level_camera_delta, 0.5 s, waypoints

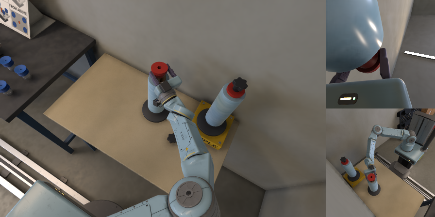R 4 577 446, -54 -20 81, -83 0 -56, 62. Camera 1648, 6 88 46, 100 -7 0

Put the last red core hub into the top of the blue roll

R502499497475500483497
